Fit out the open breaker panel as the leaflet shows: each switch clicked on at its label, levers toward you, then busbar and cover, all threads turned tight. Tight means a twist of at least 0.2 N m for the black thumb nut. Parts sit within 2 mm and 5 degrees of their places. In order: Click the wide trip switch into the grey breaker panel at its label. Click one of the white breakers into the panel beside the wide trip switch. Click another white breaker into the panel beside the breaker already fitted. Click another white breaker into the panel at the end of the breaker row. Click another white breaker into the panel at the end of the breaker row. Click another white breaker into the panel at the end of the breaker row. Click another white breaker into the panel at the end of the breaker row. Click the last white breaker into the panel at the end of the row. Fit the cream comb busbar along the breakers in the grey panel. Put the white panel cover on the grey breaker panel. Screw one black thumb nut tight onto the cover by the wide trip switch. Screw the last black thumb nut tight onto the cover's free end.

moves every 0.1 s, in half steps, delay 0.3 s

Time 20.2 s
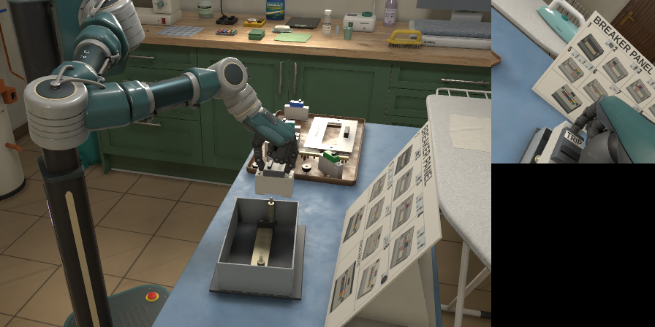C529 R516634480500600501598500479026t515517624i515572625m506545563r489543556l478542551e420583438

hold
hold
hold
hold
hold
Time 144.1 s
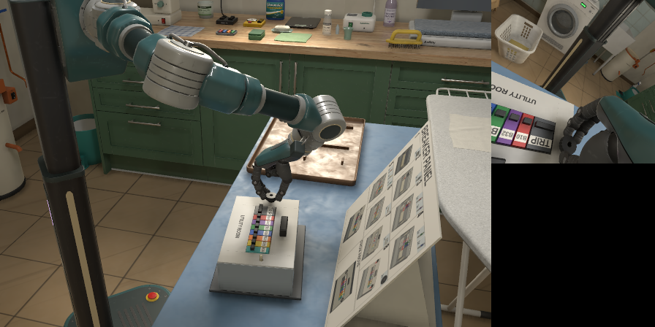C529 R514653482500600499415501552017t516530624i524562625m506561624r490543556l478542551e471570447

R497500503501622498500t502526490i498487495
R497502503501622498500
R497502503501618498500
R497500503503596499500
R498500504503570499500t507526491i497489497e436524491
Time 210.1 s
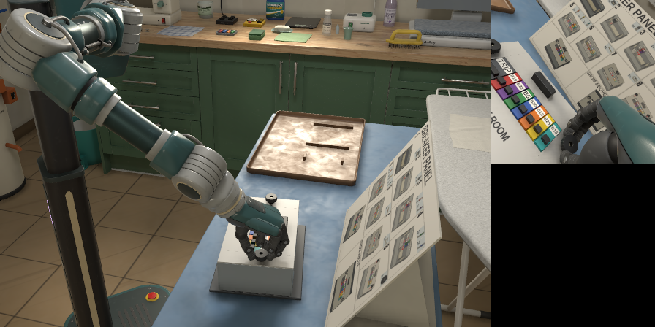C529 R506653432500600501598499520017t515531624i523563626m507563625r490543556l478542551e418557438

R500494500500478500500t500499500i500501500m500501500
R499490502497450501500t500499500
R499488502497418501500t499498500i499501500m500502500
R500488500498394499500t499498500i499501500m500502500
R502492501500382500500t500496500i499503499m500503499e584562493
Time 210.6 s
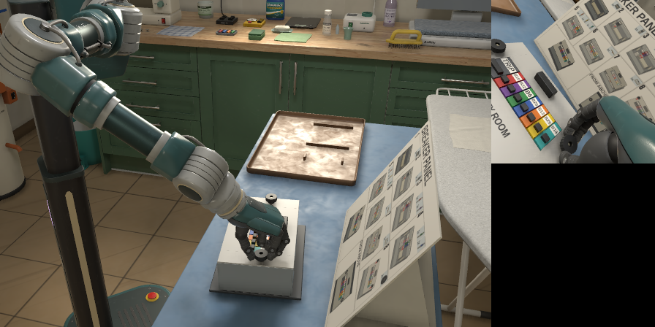C529 R506653432500600502596499529020t516530624i524565626m506565626r490543556l478542551e417559438

R501496503500380500500t500494500i500506498m500506499r500499502l500499501e604542498
R501498503500380500500m500504500r500498506l501498505
R503498503499378502500i501503499r500498504l500498504
R503496503499378502500i501500500r500498507l501499506e620498520
R502498505499378502500
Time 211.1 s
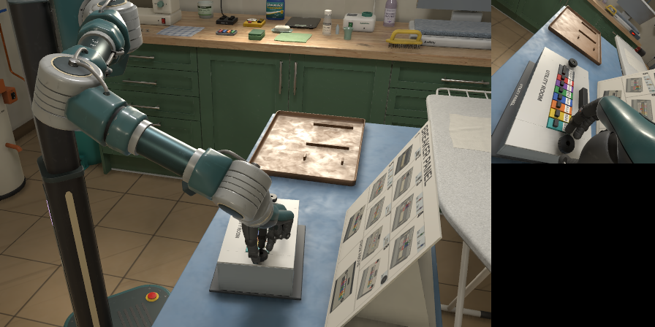C529 R506651431500600500533500594031t515525624i523570625m506570625r490543557l478541551e429573436

R500500504499380502500i500499501r500500504l501500504
R498500504497380501500r500500502l500500502
R498500505497378501500
R498500505497378501500
R498500505499380502500e508500506
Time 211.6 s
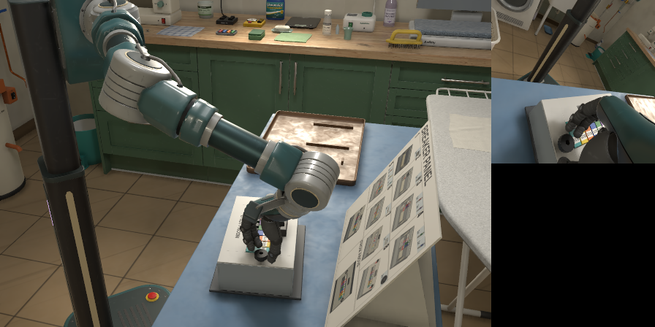C529 R508651431500600500434500575034t515523624i524572625m506571625r490540565l479539559e455573440

R498500504499380502500
R498500504500380500500
R495500502500380500500e457494488
R497498503500380500500
R497498503498380499500
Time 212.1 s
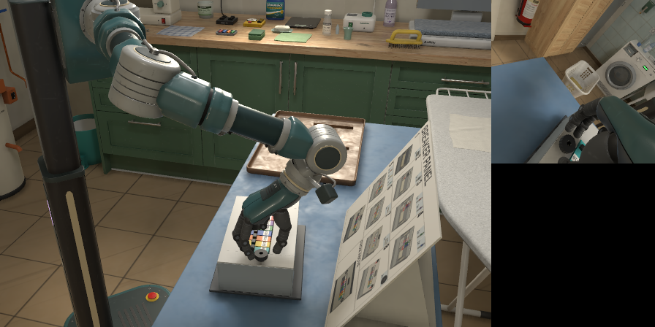C529 R508651432500600500403500478034t515523624i524571626m506571625r491540566l479539559e459571441

R496498505498382499500e430480485
R496498505501382498500
R497500503501380498500e406472491
R496500500500380500500
R496498500501380498500e409460504
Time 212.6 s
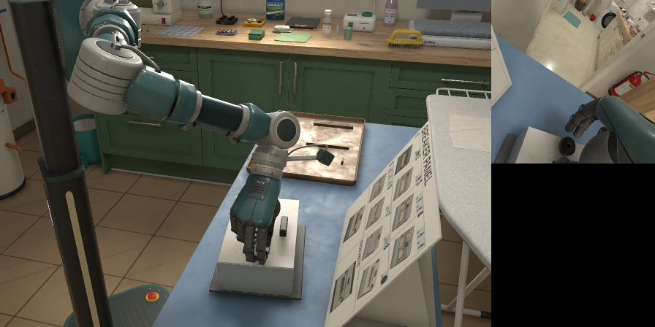C529 R507651432500600499462499408034t515523624i524571626m506571625r491540566l479539559e444568437

R496496500501382498500
R496500500501388498500
R496500498501394498500
R499502497501408498500
R502508496502426496500
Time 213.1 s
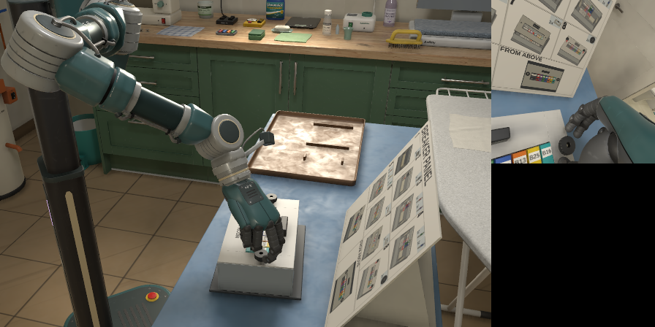C529 R507651433500600500570500428034t515523624i524571626m506571625r491540566l479539559e422558437

R503510499501454498500
hold
hold
hold
R497502503501500498500i500497500m500499500
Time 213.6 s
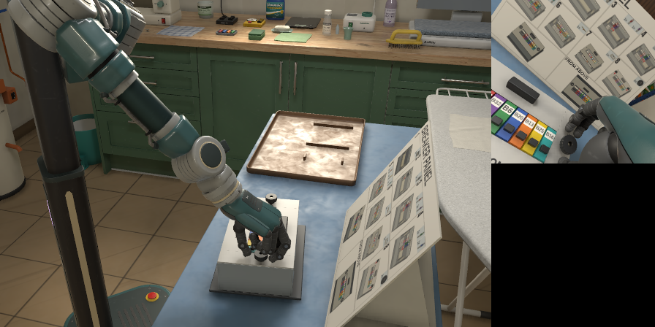C529 R507653432500600500599500485034t515523624i524571626m506571625r491540566l479539559e428542440

R499504502t500506501i500492500m500493500
Rt500511501i500491500m500488500
R501500503500504500500t500511500m500492500
R500500504499524502500t500506499i500499499m500500499
R498500505499548502500t501506498i499495499m500496498
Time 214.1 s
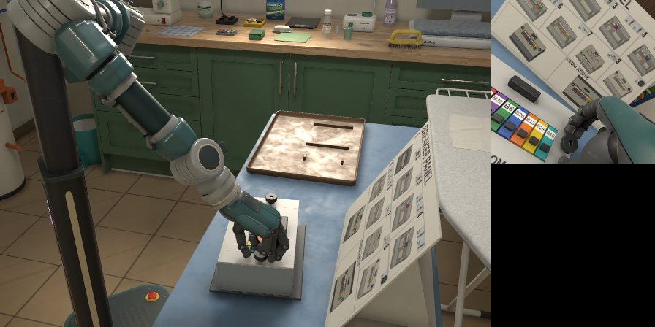C529 R506653432501600500599499485027t515525625i524567626m506568626r491540566l479539559e428543440

R498500505500578500500t502517494i498490497m499490496r499501498l500500498e455572487
R500500504500600500500t504526490i497484495m499484494r500500497
R503500503499614502500t504527489i497483494m499483493l501500497
R503500503499620502500r500500497e564560489
R503500503499622502500r500500497l501501498
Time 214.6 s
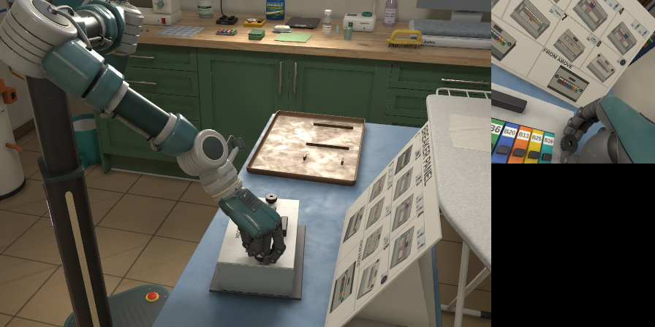C529 R506653432501600501585499447018t514532624i524564626m506565626r490540565l478539558e420552439

R503500503499620502500m499485494l500500498e595544498
R504500502499620502500t505528489r500500497l500500498
R504498502499622502500
R502498501499622502500m500486494r500501497l500501498e593522517
R502500501499620502500
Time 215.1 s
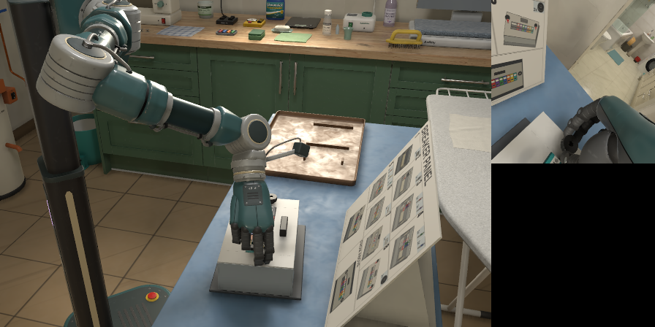C529 R507653432501600500497500400017t514531624i524563626m506563625r490540561l479540555e434566436

R503498499502620501500
R503498499500622500500r499501499l500501498
R501498498500622500500
R501498498500622500500
R501498498500622500500r500501499
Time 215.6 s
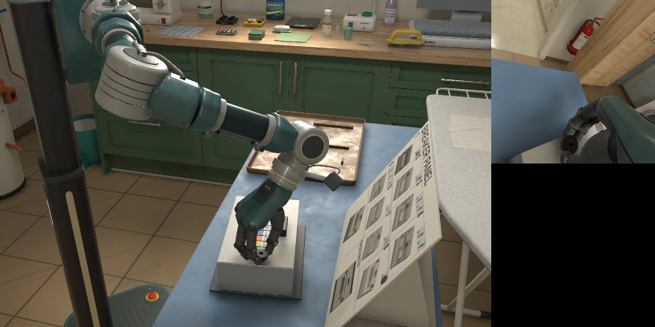C529 R507653432500600500412500453017t514531624i524563626m506563626r490541557l479541553e454571440

R499498497498622499500
R498498499499622497500e488506497
R498498499499622497500
R498498499501622498500e444510484
R496498498501622498500
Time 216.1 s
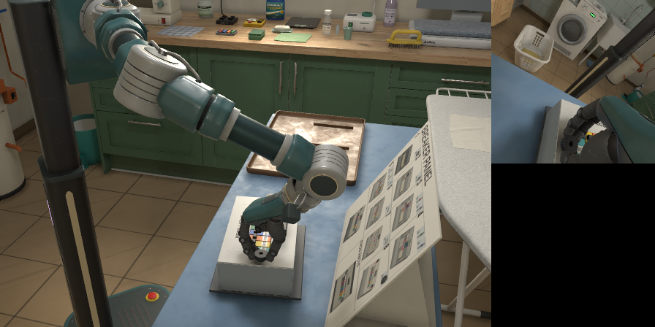C529 R507653432499600500411499545017t514531624i524563626m506563626r490542556l478542551e461571442

R496498500501622498500
R496498500498622499500e396504483
R497500501498622499500
R497500503500624500500e390486497
R497498503500624500500
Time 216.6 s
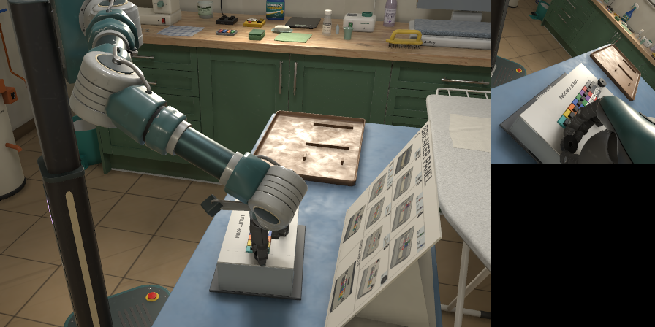C529 R507654432499600501506500600017t515531624i524563626m506563626r490542556l478542551e444573438

R497500503498620499500
R497498503499600497500e462436507
R497498503499576497500
R497500501500544500500
hold
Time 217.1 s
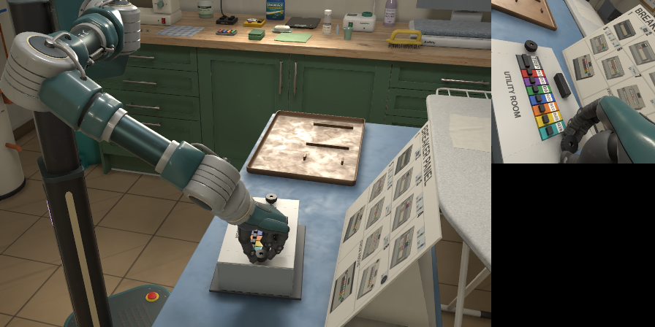C529 R506654432499600501589500545017t514531624i524563626m506563626r490542556l478542551e420565437

R498498504498504499500
hold
hold
R499498502500500500500t504522492i498488496m500488495
R499496502502496501500t502509498i499495499m500495498
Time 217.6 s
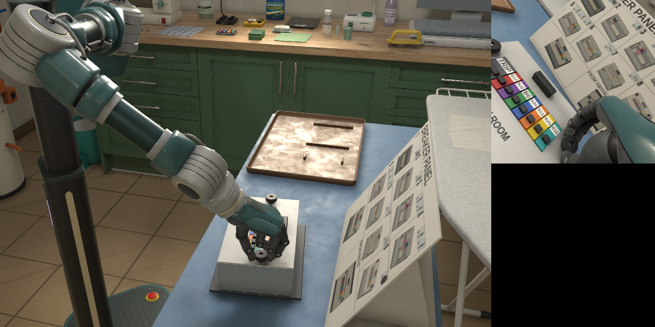C529 R506653432500600501598499520017t514531624i524563626m506563626r490542556l478542551e419555438

R497492501500478500500t500499500i500501500m500501500
R499486502497452501500t500499500i500501500m500501500
R499486502497418501500t500498500i500501500m500501500
R500488500498394499500t500498500i500501500m500501500e544576489
R503494499500382500500t500495500i500504499m500504499r500500501l500500501
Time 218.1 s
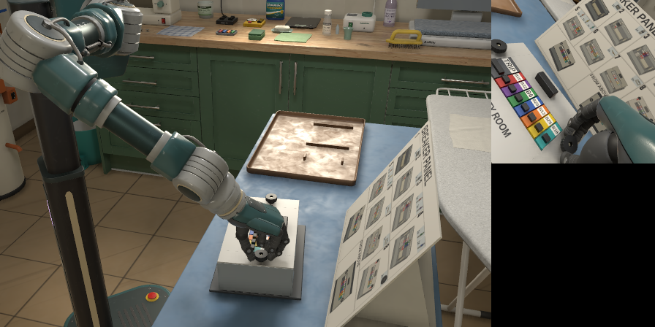C529 R506653432500600502596499529020t514530625i524565626m506565626r490542556l478542551e418558438

R503496499500380500500t501493500i500506499m500506499r500500503l500500503e608540497
R504498502500380500500m500505499r500499503l500499503
R503498503500380500500t501497500m500502500r500498507l501498505e626510512
R501498503497378501500
R501498503497378501500m500499500r500500504l500500502
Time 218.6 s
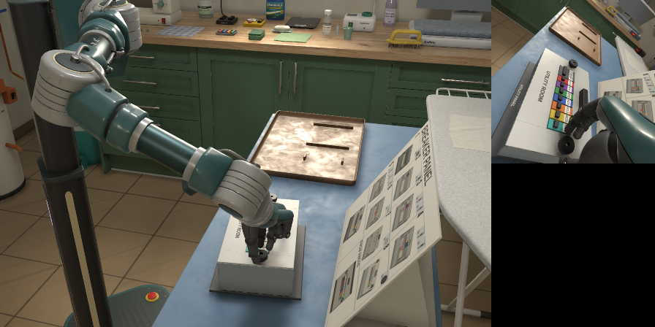C529 R506651432500600500542500591029t514525624i524568625m506570626r490542557l478542552e430572436

R499498502497380503500r500500502l500500502
R498500504498380504500r500500502l500499502e570498524
R498500504499378502500l501499503
R498500504499378502500
R497500503497380501500
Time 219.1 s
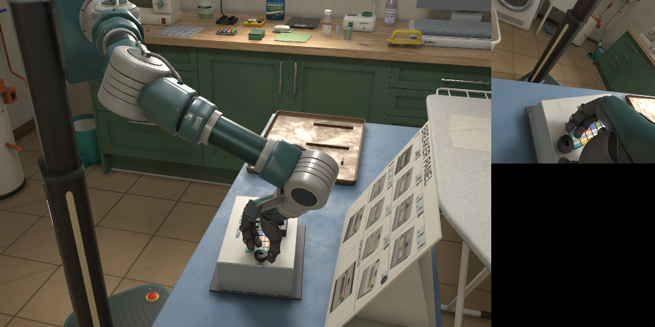C529 R507651432500600500433500575034t515522624i524571625m506571625r490540564l478540557e455571440

R498500505498380499500e488498497
R498500504500380500500
R498500504500380500500
R497500503500380500500e453490483
R496498505500380500500
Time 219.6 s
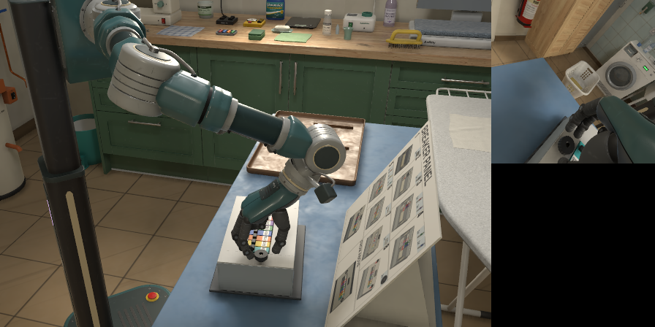C529 R508651432500600500403500477034t515522624i524571625m506571625r490540566l479539560e458570441

R497498503501382498500e426482485
R497498503499382497500
R495498502499380497500e414466493
R495498502500380500500e409460497
R496500500501380498500
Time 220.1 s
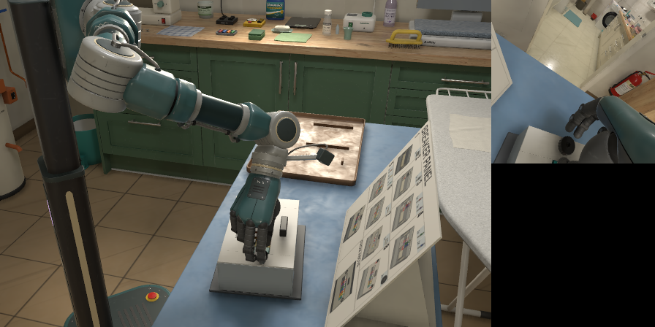C529 R507651433500600500472500404034t515522624i524571625m506571625r490540566l479539560e445567437

R496500500501382498500e422456509
R496498500501388498500
R498498499501394498500
R499504497501408498500
R502510496501426498500
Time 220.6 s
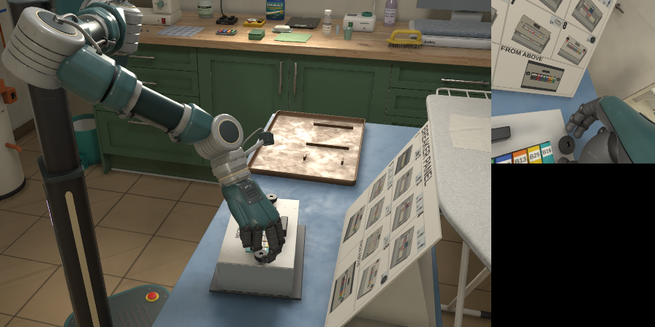C529 R507651433500600500562500422034t515522624i524571625m506571625r490540566l479539560e423556437

R501512498501454498500
hold
hold
hold
R499502502t500502500m500499500
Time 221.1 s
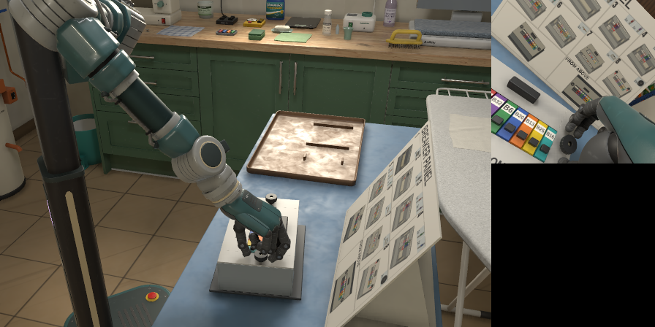C529 R506653432500600500599500484034t515522624i524571625m506571625r490540566l479539560e428542441

R502504501500500500500t500507500i500494500m500493500
Rt500512500i500489500m500489500
R501500503500504500500t500507500i500489500m500493500
R500500504500524500500t500504500i500495500m500499500
R498500504500548500500t501506498i499499499m500497498
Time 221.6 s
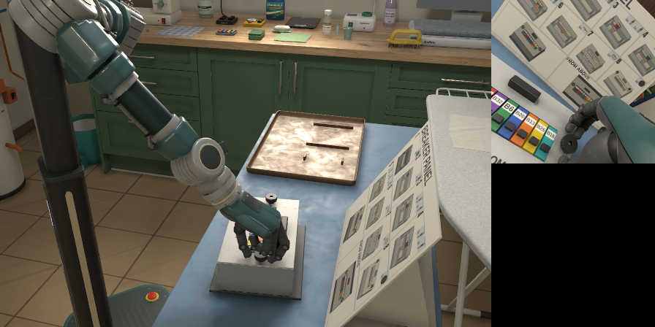C529 R506653432500600500599500485027t515526625i524568625m506567625r490540566l479539560e429543440

R498500504500578500500t503517494i498495497m500492496r500500498l500500498e458566486
R500500504500600500500t505526490i498489496m500486494r500500497
R503500503499614502500t504526489i498486495m499485493l501500497
R505500504499618502500m499485494r500500497l501501497
R505498502499620502500r500500497e584548493
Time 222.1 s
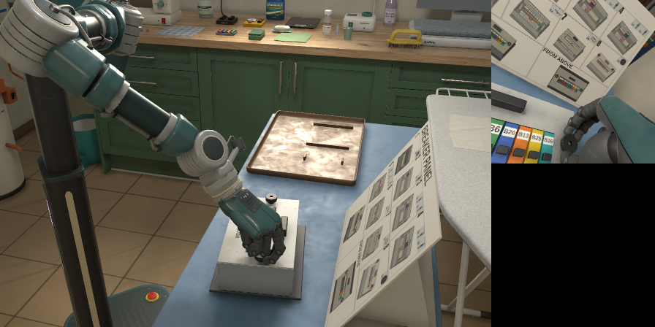C529 R506653432501600501585500447018t515532624i524565625m506564625r490540565l479539559e421552439

R505498502499622502500l500500498
R504498502499622502500r500500497l500500498
R504498502498620504500
R504498500499620502500t505527489m500487494r500501497l500501498
R504498500499620502500
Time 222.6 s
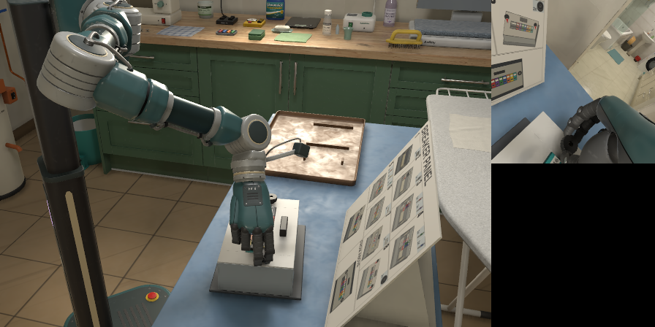C529 R507653432501600500497500400017t514531624i524563625m505563625r490540561l479540555e434565436

R503498499500622500500
R503498499500622500500t505526490m500486494r499501498l500501498
R501496498500622500500
R501496498500620500500
R501496498501620498500r500502499
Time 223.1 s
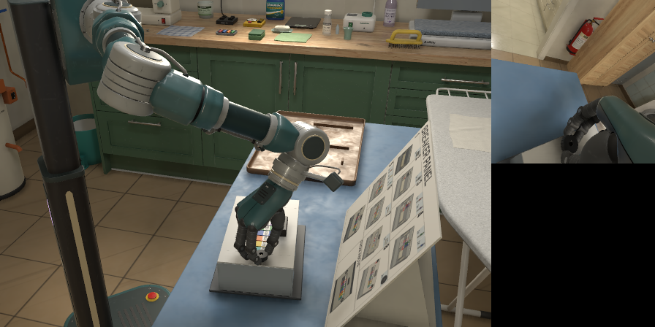C529 R507654432500600499411499454017t514532624i524563625m506563625r490541558l479541553e455570440

R499496497501622498500
R499496497499622497500
R499496497499622497500
R496496498499622497500
R496496498499622497500
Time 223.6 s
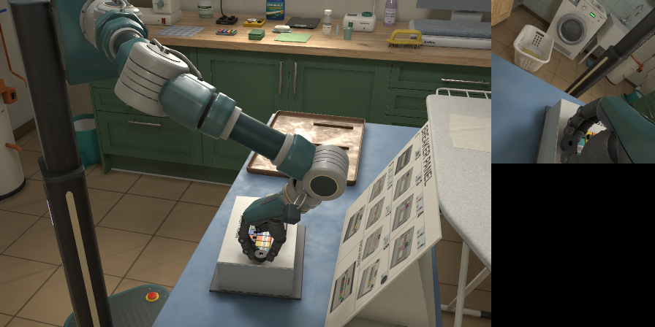C529 R507654432499600500411499545017t514532624i524563625m506563625r490543556l478541551e462571442

R496496500501622498500
R496496500501622498500
R497496503499622497500
R497496503498624499500e369522490
R497496503498624499500
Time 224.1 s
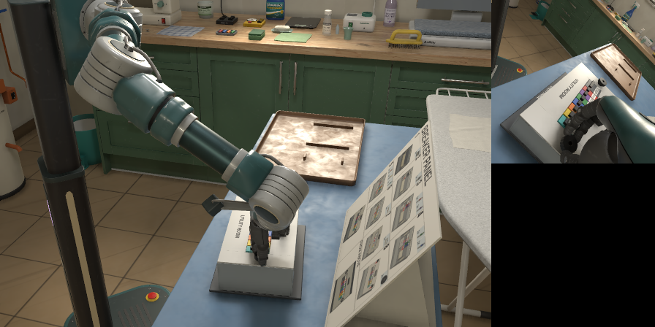C529 R507654432499600501506500600017t515532624i524563625m506563625r490543556l478541551e448567438

R498498504500620496500e399510506
R498496504499600497500
R498496504499576497500t507526490m499485493
R499496502498544499500
hold
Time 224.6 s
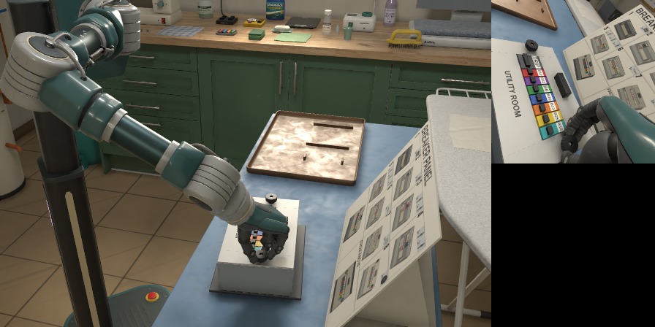C529 R506654432499600501589500545017t513532624i524563625m506563625r490543556l478541551e420565437

hold
hold
R499496502500500500500t503515495i498493498m500492497
R499494502500498500500t500501500i500499500m500499500
R499488502500478500500t500499500i500501500m500501500e491540496
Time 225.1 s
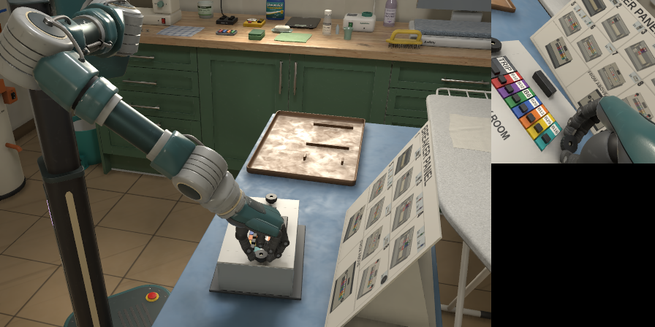C529 R506654432500600501598500520017t515532624i524563625m505563625r490543556l478541551e418556438

R502484501498454499500t500498500i500501500m500501500e485564495
R501486498498424499500t500498499i500502499m500501499
R501490498498400499500t500498500i500503500m500502500
R503496499500386500500t500494500i500506500m500506500r500499502l500499502
R504498500500384500500i500504501m501505500r500498506l501498505e602536497
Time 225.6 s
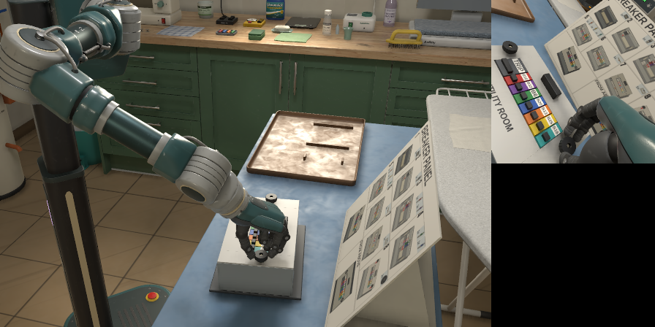C529 R506652432500600501591500541021t515529624i524565625m505565626r490543556l478541551e416563438

R504498502500386500500r500498504l500499504
R502496501500386500500t500498500r500497504
R501496503499384502500i499501500r500498504l500500502
R501498503497384501500e609498522
R501500503497386501500
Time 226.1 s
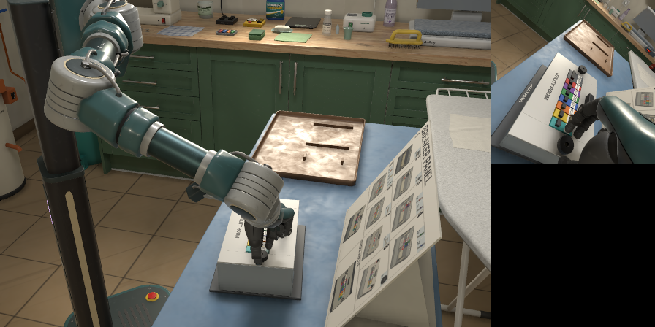C529 R507651432500600501517499599032t515524624i524570625m506571625r490541560l478540555e434574436

R501498503497386501500r500500502l500500502
R498500504499384502500
R500500504499384502500r500501501
R498500504499386502500r500501501l501500501
R498500505497390501500e499500502
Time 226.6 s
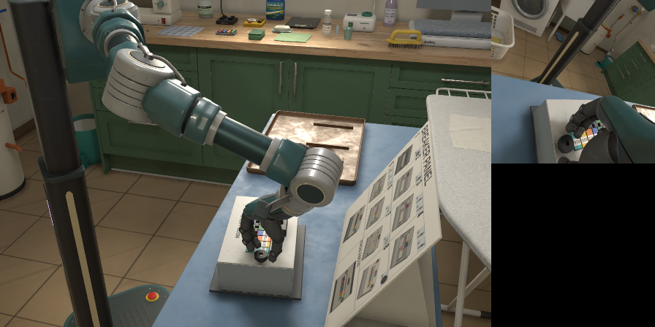C529 R508651431500600500426500567033t515523624i523571625m506571625r490539565l478540558e456572440

R497506503498408499500
R498512504500434500500l500499501
R497510501500464500500
hold
hold
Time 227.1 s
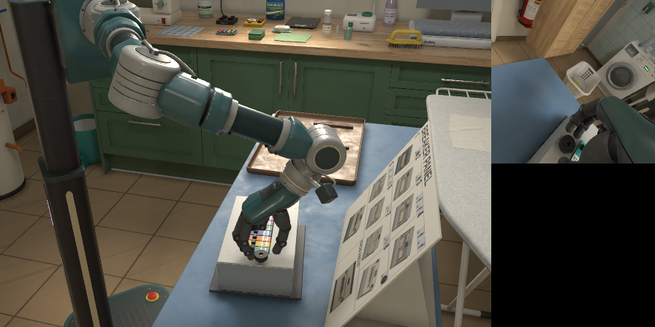C529 R508652432500600499402500482033t515523624i523571625m506571625r490540566l479540559e459571441

hold
R495502502t500504500i500495500m500494500
R493506501502500501500t500510500i500489500m500489500
Rt500511500i500489500
R497502503500504500500t501503499i500500499m500499498l500500499
R499500502500522500500t502511496i499499498m500496496r500500497l501501498
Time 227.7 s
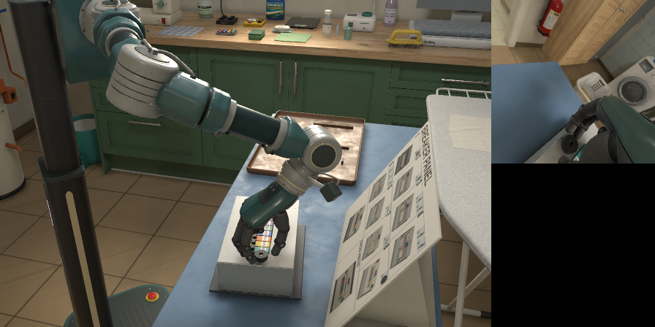C529 R508653432500600499404500472029t515525624i523569625m506568626r490540566l478539560e458571441

R499500502500548500500t502521491i499494496m500492494l501500497
R498498499500578500500t502519493m500492496r500500497l501501497
R497498501500600500500i499492498m499491497r500500497e516508509
R496496500500612500500t502514496i499494499m499492498r500500497l501500498
R496496500500614500500t502516495i498492498m499491497r500500497l500500498
